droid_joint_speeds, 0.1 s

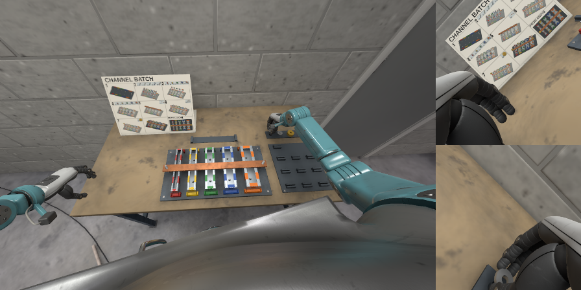R joints 23 34 -10 74 28 -54 13, 534 -427 44, -1 1 -100, 98 -19 -1, 19, tips 16 29 124, 21 61 125, 4 64 126. L joints -16 47 13 118 52 -54 -4, 400 381 137, 13 -3 -99, -96 26 -14, 50, tips 15 -14 124, 21 -79 125, 4 -79 125. Torso joints 399. Base. Head -15 55. Camera 110 -19 639, 55 -15 -82, -26 -97 0

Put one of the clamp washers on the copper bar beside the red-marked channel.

[0.01, -0.10, -0.18, 0.62, 0.07, -0.69, 0.11, 0.96, 0.000, 0.000, 0.000, 0.000, 0.000, 0.000, 0.000, 0.000, 0.000, 0.00, 0.00, 0.00, 0.01, -0.01, 0.00, 0.01, 0.48, 0.000, 0.000, 0.000, 0.000, 0.000, 0.000, 0.000, 0.000, 0.000, 0.000, 0.000, 0.000, 0.00, 0.00, 0.00]
